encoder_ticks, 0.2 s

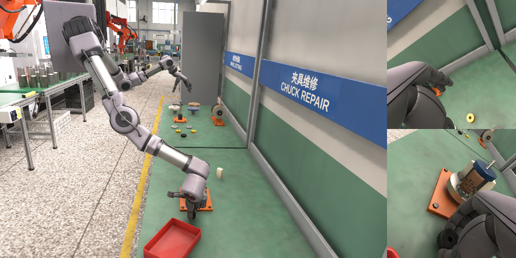R joints 19 29 40 72 -68 -104, 400 -452 26, 0 1 -100, 46 89 0, 26, tips 16 26 124, 22 68 125, 5 67 125, -12 43 55, -28 40 51. L joints 26 26 93 25 -81 1, 592 425 350, 0 0 -100, -100 0 0, 96, tips 15 12 123, 26 -105 124, 5 -106 125, -16 -106 122, -40 -102 103. Torso joints 686. Base. Camera 124 -1228 685, 31 89 -34, 95 -31 4
2261,2381,2499,2862,1269,867,26,16,26,124,22,68,125,5,67,125,-12,43,55,-28,40,51,2340,2338,3108,2335,1122,2064,96,15,12,123,26,-105,124,5,-106,125,-16,-106,122,-40,-102,103,686,0,0,2048

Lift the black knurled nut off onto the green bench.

2285,2374,2444,2859,1285,837,12,16,31,123,22,65,124,5,64,124,-12,42,56,-27,40,51,2339,2339,3108,2335,1121,2064,96,15,12,123,26,-105,124,5,-106,125,-16,-106,122,-40,-102,103,686,0,0,2048
